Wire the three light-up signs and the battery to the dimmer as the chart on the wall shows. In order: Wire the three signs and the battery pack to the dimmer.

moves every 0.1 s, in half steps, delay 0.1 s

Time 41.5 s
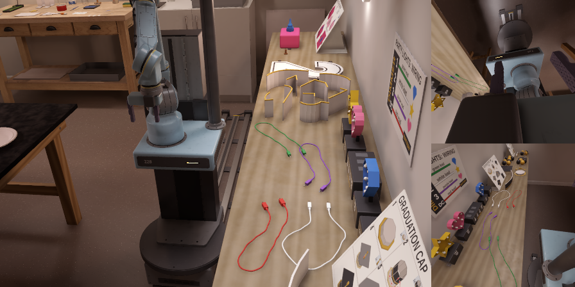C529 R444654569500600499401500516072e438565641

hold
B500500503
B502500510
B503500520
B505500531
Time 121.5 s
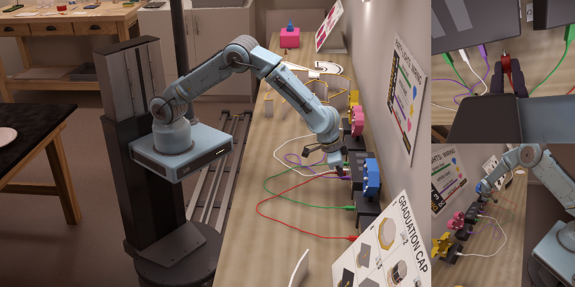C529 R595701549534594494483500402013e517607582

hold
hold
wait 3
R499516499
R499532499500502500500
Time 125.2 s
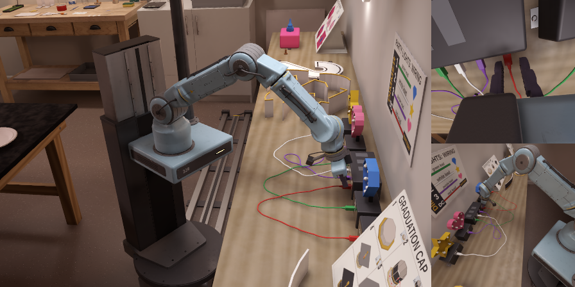C529 R598708549534594494481500402026e522613581

R452416507500498500540
R438416511500498500540
R428420512500500500537
R427426511
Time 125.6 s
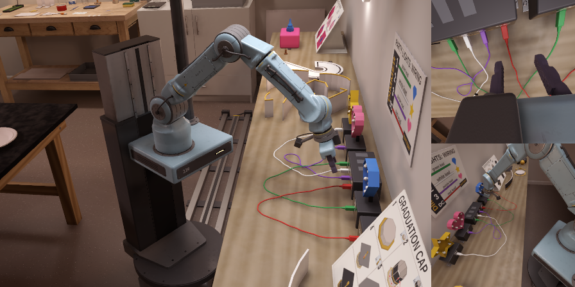C529 R586690551534594493482500402056e511598585

R435438511
R451454509
R468470505
R482484502
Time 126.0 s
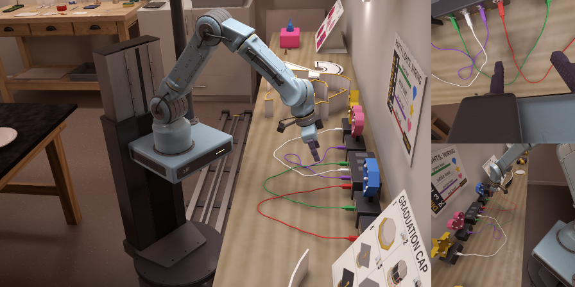C529 R573678553534594493481500402072e497586589

hold
R499498499
hold
hold
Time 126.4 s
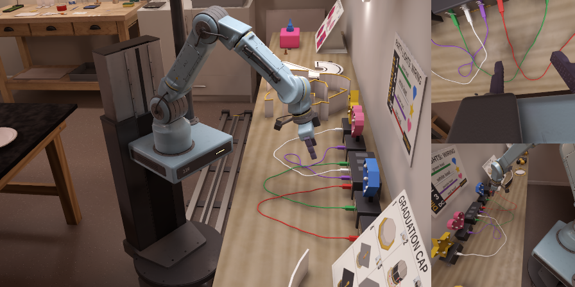C529 R572676553534594494481500402072e495584590

hold
hold
hold
hold
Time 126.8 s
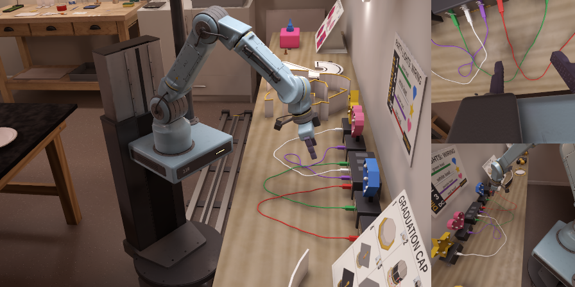C529 R572676553534594494481500402072e495584590

hold
hold
hold
hold
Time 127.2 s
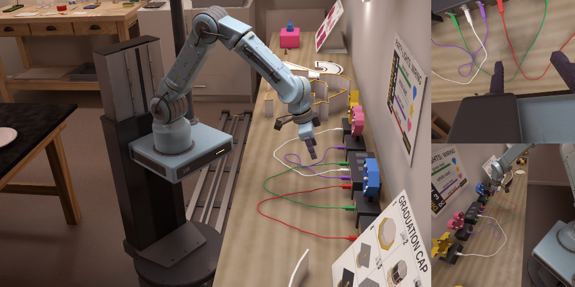C529 R572676553534594494481500402072e495584590

done
